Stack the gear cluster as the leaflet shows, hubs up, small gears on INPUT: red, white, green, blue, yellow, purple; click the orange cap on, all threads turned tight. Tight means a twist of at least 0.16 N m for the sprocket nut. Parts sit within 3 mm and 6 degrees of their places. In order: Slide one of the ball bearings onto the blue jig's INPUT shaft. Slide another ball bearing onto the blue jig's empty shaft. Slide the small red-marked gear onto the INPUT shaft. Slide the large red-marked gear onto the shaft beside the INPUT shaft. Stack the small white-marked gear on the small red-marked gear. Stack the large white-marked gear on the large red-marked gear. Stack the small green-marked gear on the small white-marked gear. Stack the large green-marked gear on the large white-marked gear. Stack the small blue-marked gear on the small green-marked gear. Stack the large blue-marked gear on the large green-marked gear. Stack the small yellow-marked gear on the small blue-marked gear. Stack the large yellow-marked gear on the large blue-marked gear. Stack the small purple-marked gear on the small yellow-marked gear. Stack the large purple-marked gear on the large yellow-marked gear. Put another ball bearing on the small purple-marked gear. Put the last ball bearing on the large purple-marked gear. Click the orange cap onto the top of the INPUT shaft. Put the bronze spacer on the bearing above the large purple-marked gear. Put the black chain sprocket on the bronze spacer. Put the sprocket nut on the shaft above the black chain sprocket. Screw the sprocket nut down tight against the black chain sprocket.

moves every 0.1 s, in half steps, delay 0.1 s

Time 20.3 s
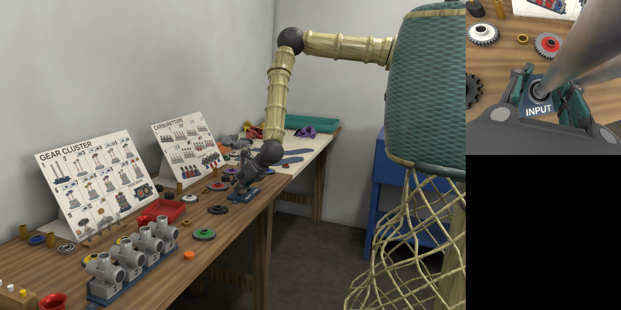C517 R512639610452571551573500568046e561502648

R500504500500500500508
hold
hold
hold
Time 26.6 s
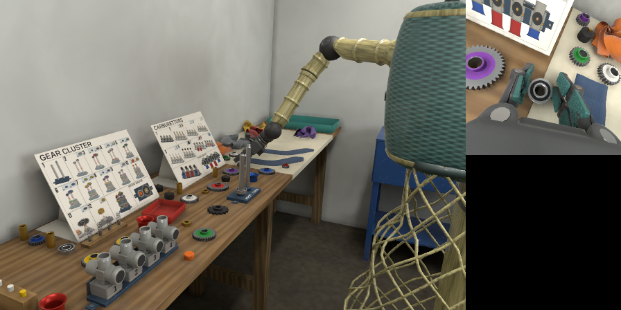C517 R514647716433572519527500596046e619507722

hold
hold
R500488498
R501474492500498500500
R500452476500494500500
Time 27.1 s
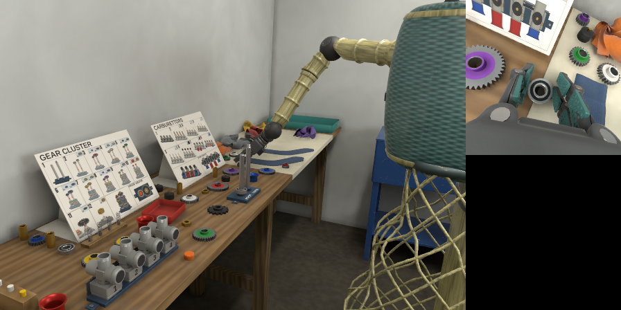C517 R514645716433572519527500596046e620505722

R503438453500488500500
R502432433500484500500
R502436417500480500500
R503440413500478500500e500448490
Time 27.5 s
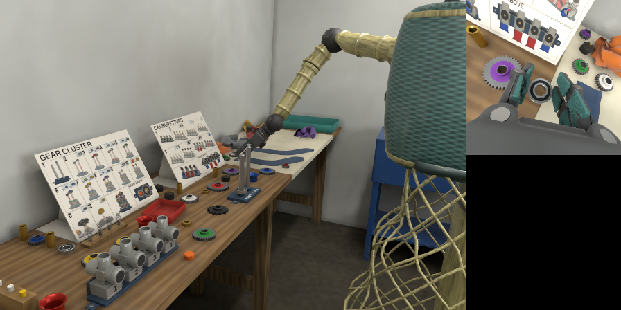C517 R514633704431572512518500598046e620493721

R505440410500478500500e500448488
R504438408500476500500e498446484
R502438409500476500500e495448482
R502440409500476500500e493450481
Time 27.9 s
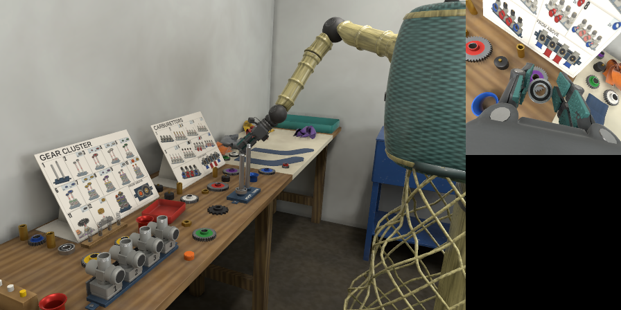C517 R515620685430572501501500600046e620482717

R505440410500478500500e492448477
R505440410500478500500e490448473
R505440410500478498500e490448471
R502440409500476498500e490448471
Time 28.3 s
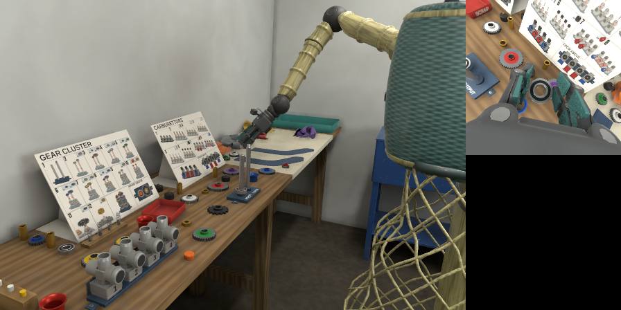C517 R516607666431572490485500599046e618470712

R503440411500476500500e489450469
R505442412498478500500e491450467
R504444419498480500500e491454467
R504456431500482500500e492464473
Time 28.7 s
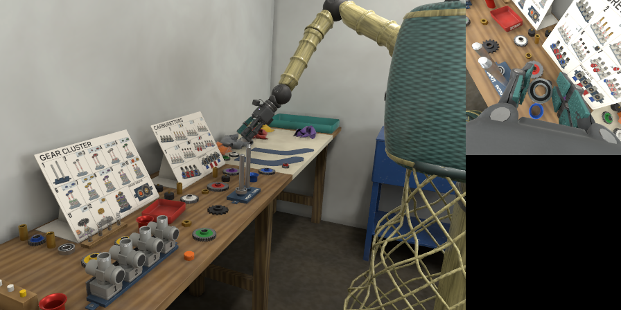C517 R517594647434572478469500595046e616459705

R503470441500484500500e491476479
R503484437500484500500
R501494429500482500500
R503500427500482500500
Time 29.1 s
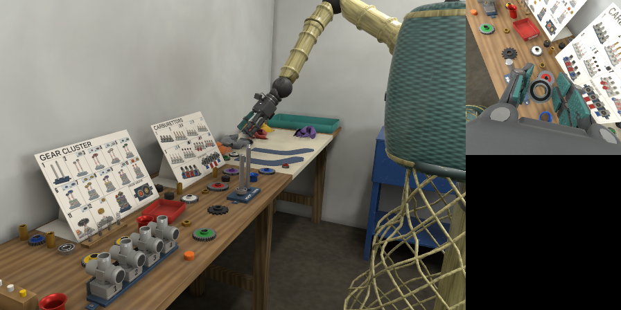C517 R518589633437572470457500590046e611455699

R504502431498482500500
R505502443498484500500
R504502457500488500500
R502500473500494500500
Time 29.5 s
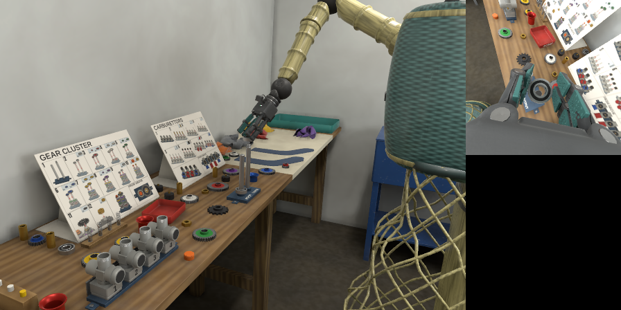C517 R519589619441572463446500584046e606457695

R502500484500496500500
R503500491
R501500496
hold
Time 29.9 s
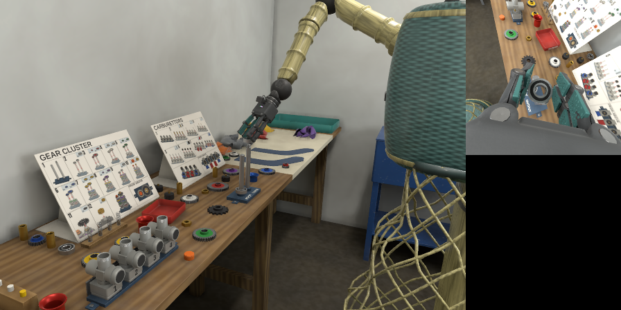C517 R519589616442572461444500583046e605457695

hold
hold
R500498512
R500500524
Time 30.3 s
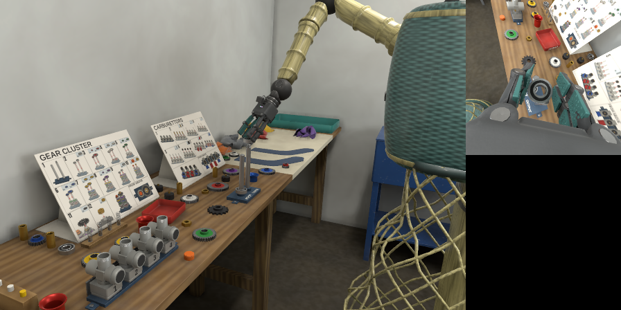C517 R519590616442572461444500583046e606457695

R500510528
R502522526
R500524514
R499520504
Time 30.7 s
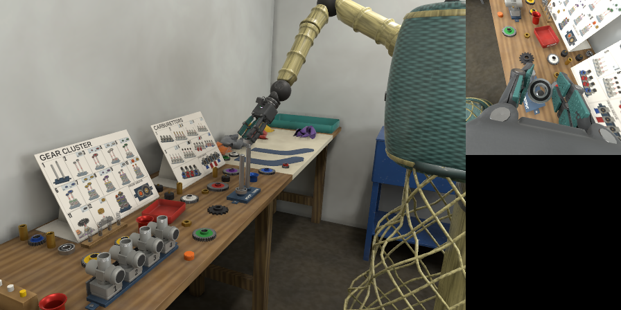C517 R519593622442572461444500583046e607461699

R500518498
R500518498
R500524500
R500534500
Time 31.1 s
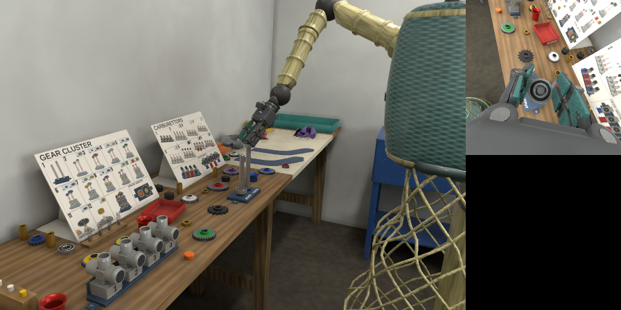C517 R519597622442572461444500583046e605465700

R502554500
R500570498e483574519
R500582498e483586523
R500584500e482586517
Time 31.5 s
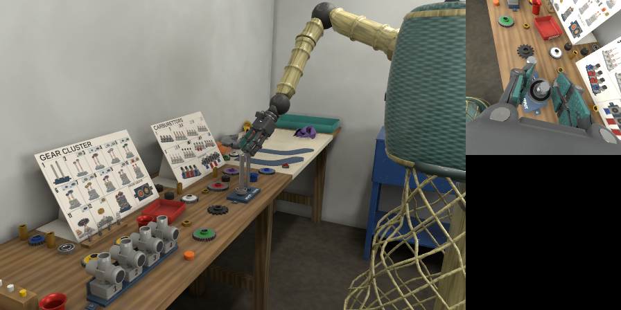C517 R519610622442572461444500583046e602480703

R500584500e481584511
R502584498e485584510
R502582498e487584506
R502576498e491576505
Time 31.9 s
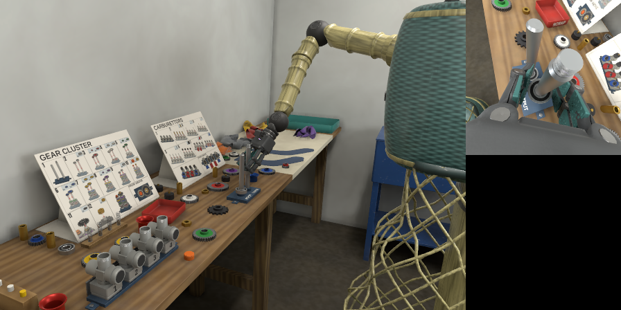C517 R519629622442572461444500583046e598498705

R502556498e494558503
R502532498e496530501
R502514498e498512500
R500504498500498500510e500508500
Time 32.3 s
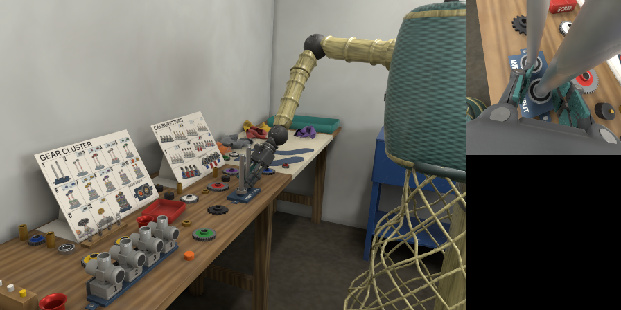C517 R519640622442572462444500583046e597506706

R500502498500498500508e500502500
hold
R500498500
hold
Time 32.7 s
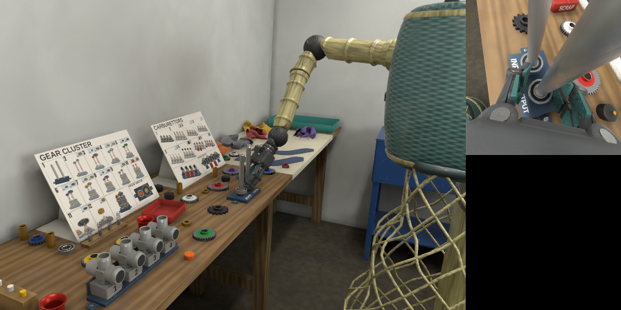C517 R519640622443572461443499583054e597507706

R500500500
hold
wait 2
R509492505
R520480511498500498500
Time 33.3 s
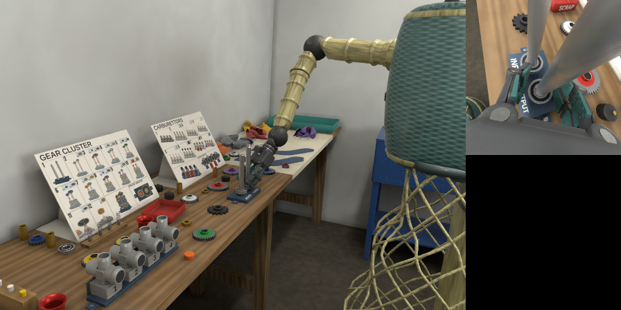C517 R519640622443572461444500583054e598506706

R536462525
R550446535500502500500
R559438546500504500500
R561438554500508500500
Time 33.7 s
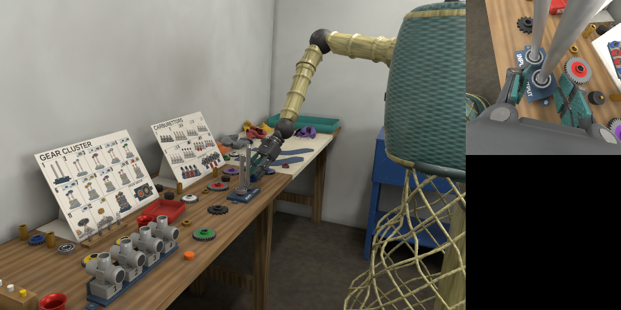C517 R529629629442572461445500584054e609496714

R559460570500518500500
R553484583500528500493
R544504588500534498500e571502540
R537514587500536498500
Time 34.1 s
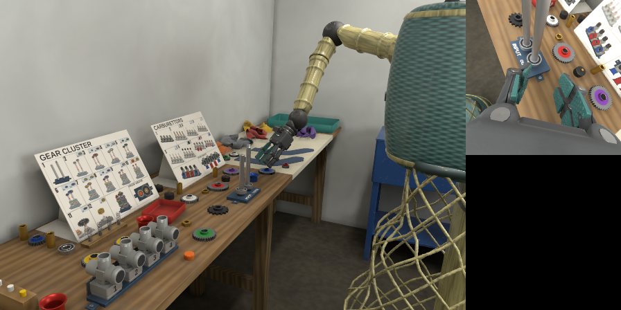C517 R541624646436572473461501592046e625491723

R537520587502538500500
R537520585502538500500
R535518586500538500500
R535518588500538500500e558524526
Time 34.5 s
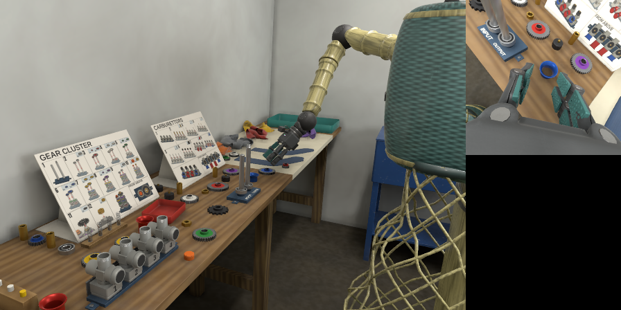C517 R549628665431572491488501599047e637495729

R537518585502540500500e554520524
R537518585502538500500e549520519
R535518586500538500500e549520517
R535518586500538500500e547518515
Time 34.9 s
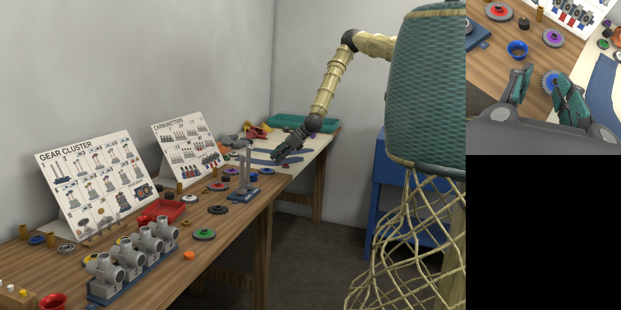C517 R557632684432572511517501599047e650499734

R537518585502538500500e540518512
R537518585502538500500e538518510
R534516578500536500500e534512509
R531514570500532500500e529510508
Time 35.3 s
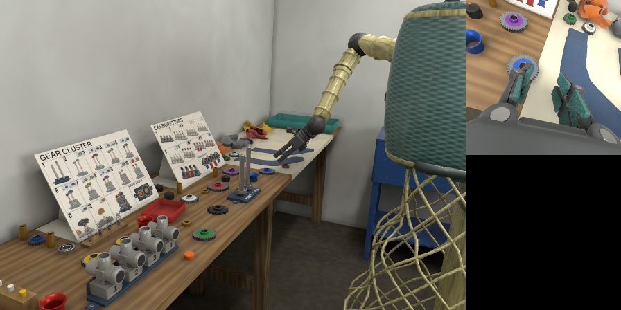C517 R565636702437572529543501590047e659503737

R525512559502528500500e523512507
R521510545502522500500
R512506526500514500500
R506502515500508500500
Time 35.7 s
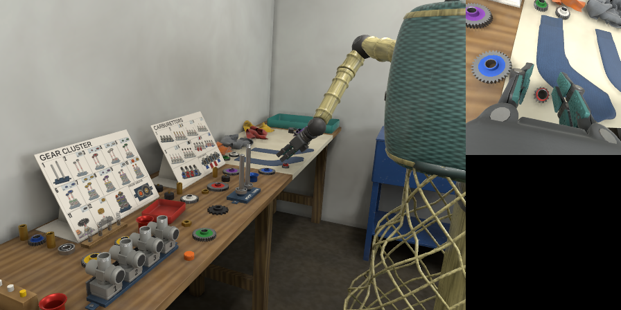C517 R570639713443572539558501582047e663505738

R503500506
R502500502
R500498500
hold
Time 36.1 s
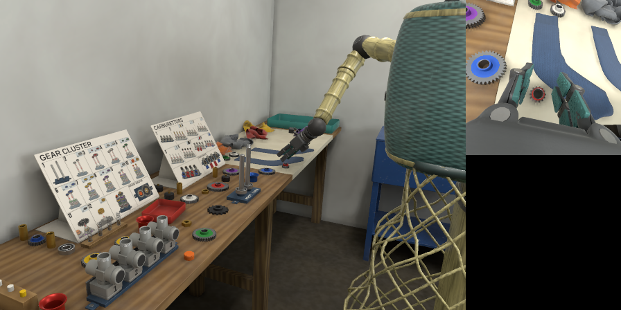C517 R570639714443572540559501581047e663505738

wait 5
R500498498
hold
hold
hold
R502506498502500498500
R503516495
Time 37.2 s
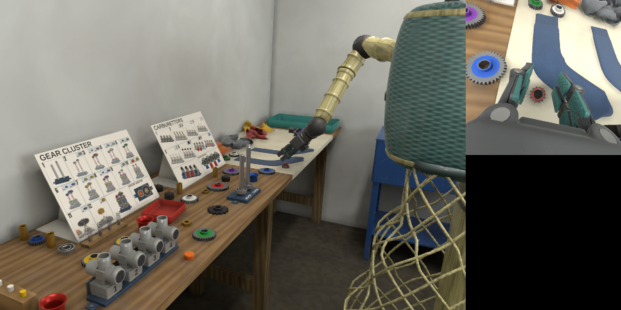C517 R570639714443572540559501581047e662505737

R503526495
R502534498
R502530498
R502520498
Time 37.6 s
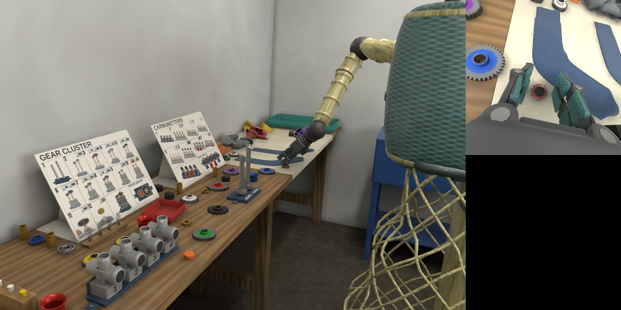C517 R571645713444572541559500581047e659509737

R500510498500498500500
R500504498500496500460
R500500498500500500460
R500500500500504500460
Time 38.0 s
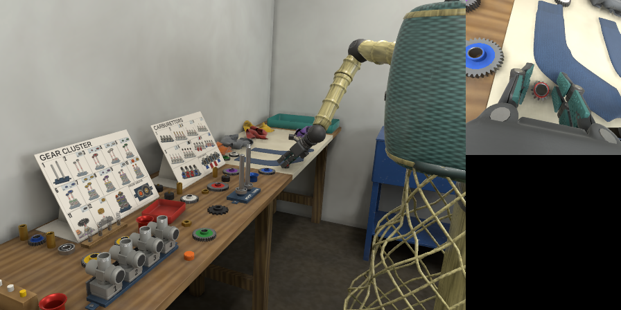C517 R571647713443572540558500582032e658510737

hold
hold
hold
hold
R499486496e508496501
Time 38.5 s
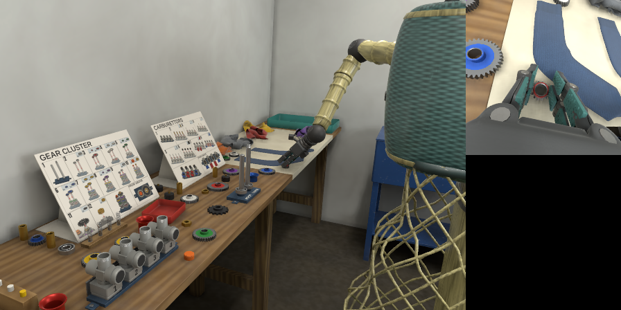C517 R571647713444572541559500581031e658510737

R495472491e512486502
R484452474500498500500
R471436454500494500500
R460434433502492500500
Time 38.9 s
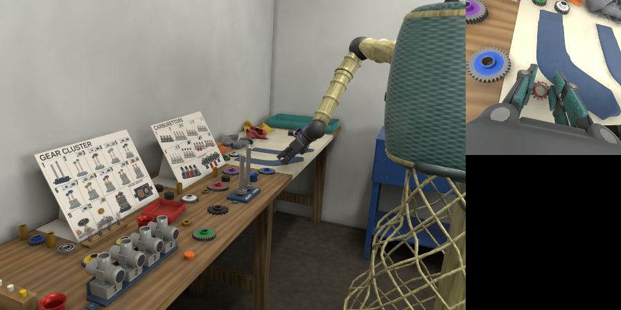C517 R567638708443572540557500582031e657504736

R452440420502492500500e443466482
R449444417500492500500e438470479
R449444417500492500500e438468477
R451444416500492500500e435464473
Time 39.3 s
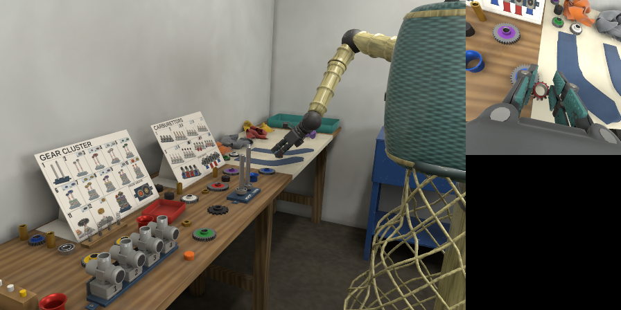C517 R557625691441572537552499585031e645497732

R449442417500492500500e432464468
R449442415500492500500e434462467
R449444417500492500500e434460463
R449444417498490500500e435460457
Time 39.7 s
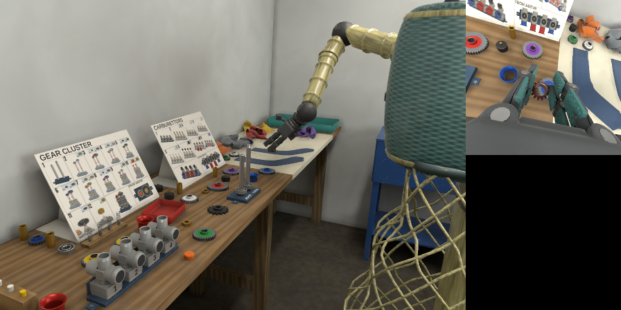C517 R546613673439572533547499588031e630488725

R449444417500490500500e437460455
R449444417500492500500e441460456
R449444417500492500500e442460452
R449444417500490500500e446458450
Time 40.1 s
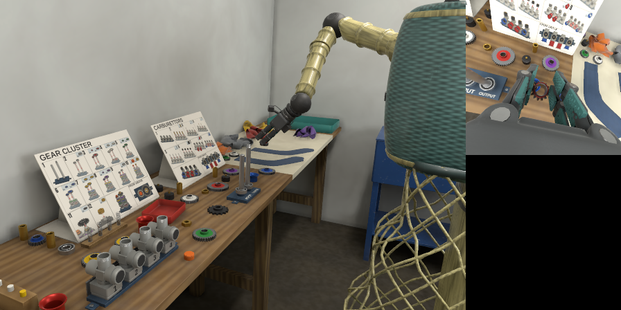C517 R535601655437572529542499591031e617479715

R449444417500490500500e448458447
R448452413498492500500e443464442
R446462409498490500500e440472440
R446476409500490502500e438486439
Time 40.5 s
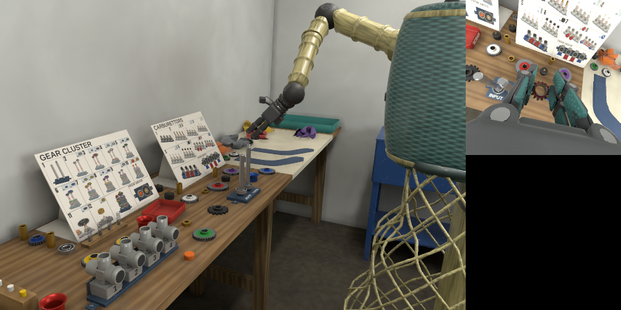C517 R523590636436572525535500594031e604471702

R448488413500490502500e438496439
R454498422500492500500e446502448
R460500433500492500500e455506456
R470510450
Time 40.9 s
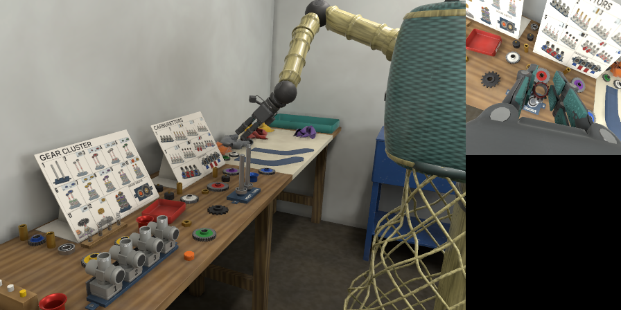C517 R513589619434572521530499596031e592471690

R478516463498496500500
R489516479
R497512492
R500506500
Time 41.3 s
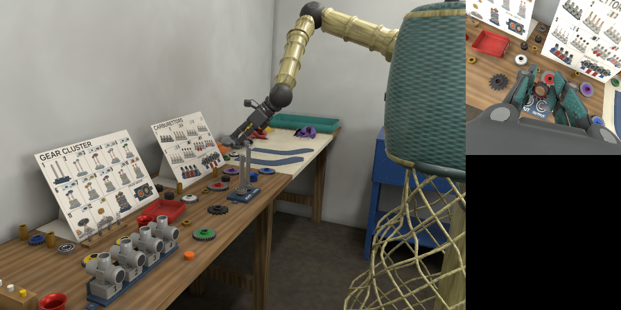C517 R509592614434572519528500596031e587474686

R500502500
hold
hold
hold
hold
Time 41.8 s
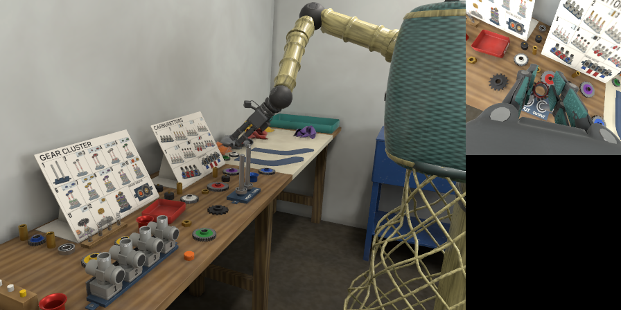C517 R510593614434572519528500596031e587474686

hold
R502500500
hold
R500500500
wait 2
R504504489
R509512478
R510526474502500502500
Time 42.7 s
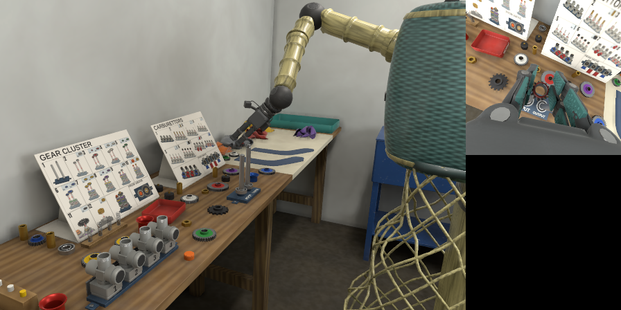C517 R510594613434572519528500596031e586475684

R509536478e478534489
R504534489
R502528498
R502528500498498500500
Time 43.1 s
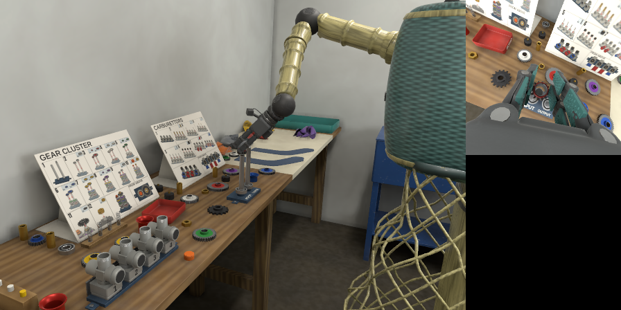C517 R511601609433572520528499596031e582481682

R502538498
R500560500
R498578500e478562491
R498584500e478572491
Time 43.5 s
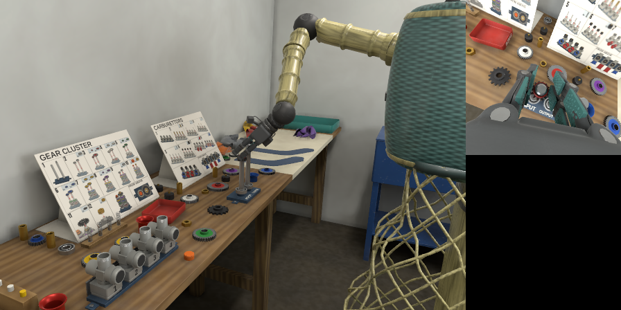C517 R512611609433572519527500596031e579491681

R500584500e483574494
R500584500e485572492
R500580498500500500500e487568492
R502558498
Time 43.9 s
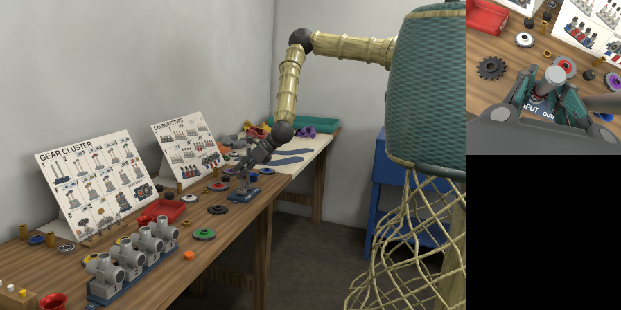C517 R512630609433572519527500596031e575506680

R502534498
R502514500
R502506500500500500510
R500504500500500500509
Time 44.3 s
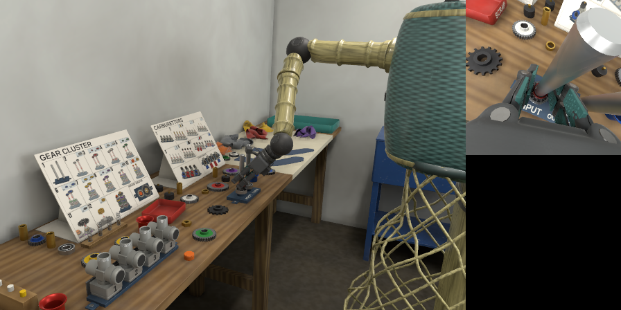C517 R512636609433572519527500596031e574510679

hold
hold
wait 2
R500486500
R500470500
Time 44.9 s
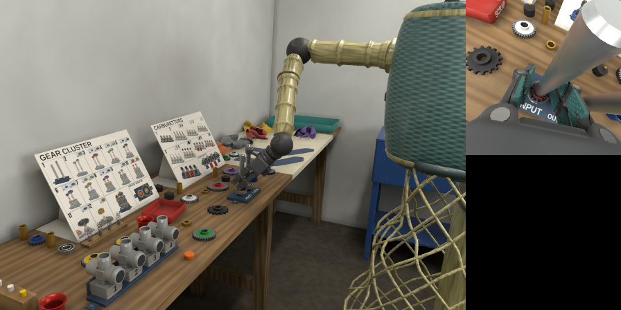C517 R512637609433572519527500596040e574510679

R500442498
R502418498e514434510
R500400500e520422513
R500392500e524414511
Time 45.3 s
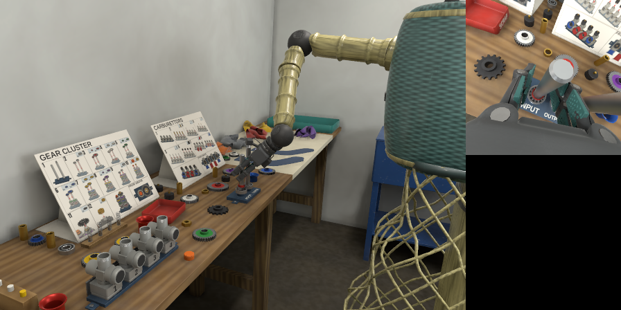C517 R512623609433572519527500596040e577496681

R498390500e528412510
R498394500e529418508
R498412500e527428506
R497432505500496500540e527444508
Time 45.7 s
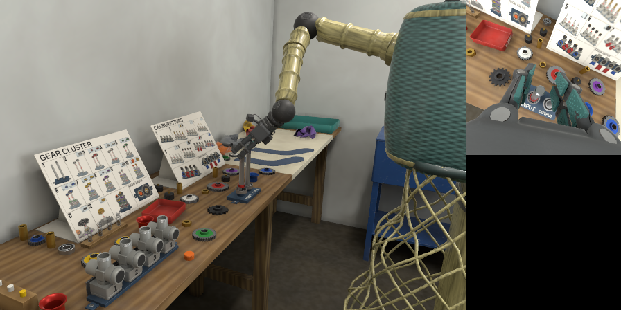C517 R512599609433572519527500596040e583479683

R486460514500488500540e529464520
R477482522500478500540e531480530
R470502531500470500540e532494536
R465512536500464500524e535504541
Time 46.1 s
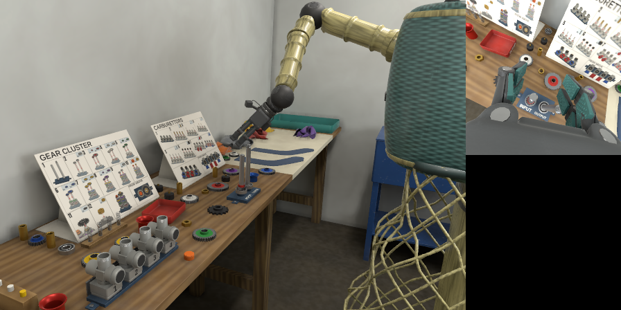C517 R508592613431572511516500599087e590473689

R461520538500462500500e533510542
R461524538500462500500e528512536
R462528540500462500500e521514529
R463530538500462500500e516516524
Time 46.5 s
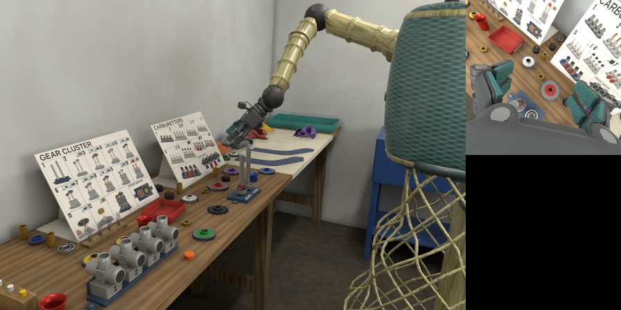C517 R500597621431572492488499599104e595476696

R467532535500464500500
R470534529498470500500
R475544524500476500500
R481562519500480500500
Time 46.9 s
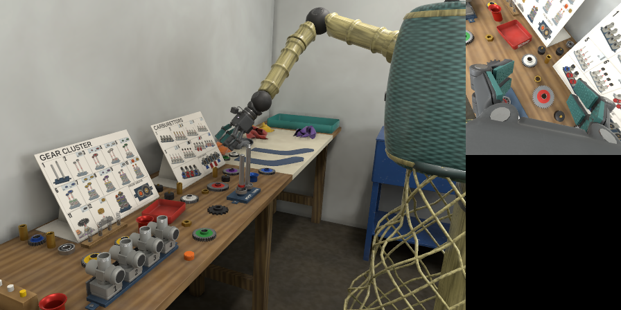C517 R493604628435572475464500593104e596481698

R484584517500482500500
R484598517500484500500
R486600514500486500500
R488592512500488500500
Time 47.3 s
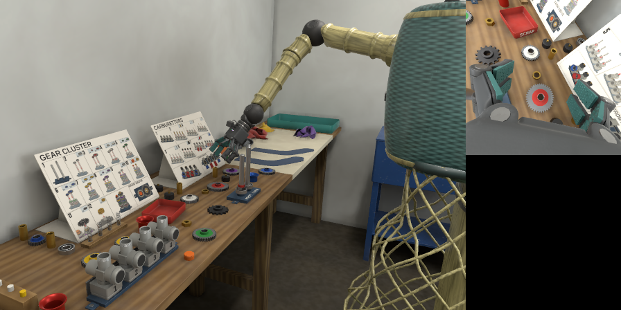C517 R489623632440572466451500587104e592498700

R491574509500490500500
R493556507500492500500
R495536505
R496522503500498502500
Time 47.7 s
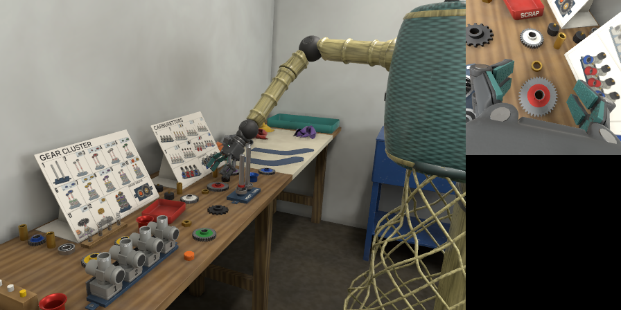C517 R487638634443573462445500583104e591511700

hold
R500502500
R500500500500500500500
hold
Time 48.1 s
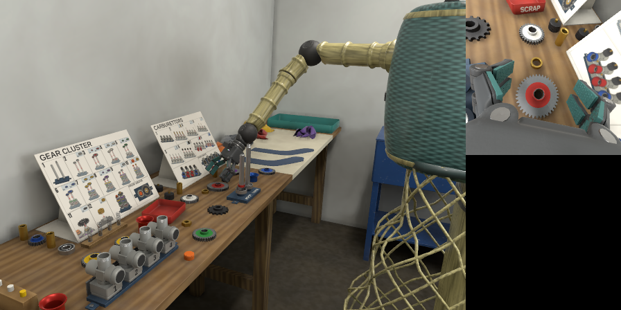C517 R487640635442572462444499583104e591513700

hold
hold
R498506498
R498514498
R498526498498500500500
